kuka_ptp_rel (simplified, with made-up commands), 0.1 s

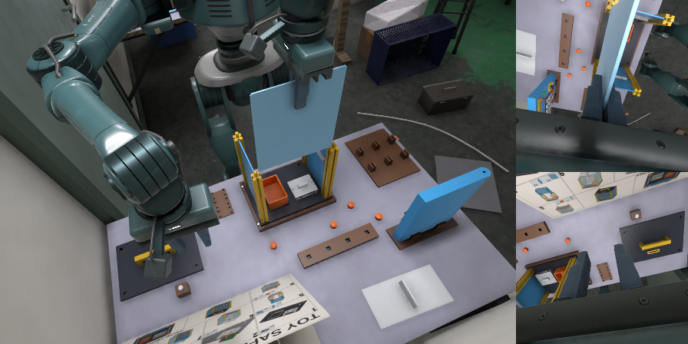R joints 93 32 -86 56 -91 96 27, 605 -275 304, 0 0 -100, -6 -100 0, 32. L joints 112 8 -95 75 112 -92 -23, 473 -25 404, 0 -4 -100, -100 -1 0, 3. Torso joints 473. Base. Camera 843 -202 768, -57 13 -81, 35 93 -10

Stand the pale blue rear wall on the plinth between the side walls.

R: PTP_REL {A1 0.00, A2 -0.03, A3 0.00, A4 -0.05, A5 0.00, A6 0.00, A7 -0.02}
L: PTP_REL {A1 -0.30, A2 0.09, A3 -0.11, A4 0.27, A5 -0.25, A6 0.28, A7 0.11}
L: GRIP(0.0)
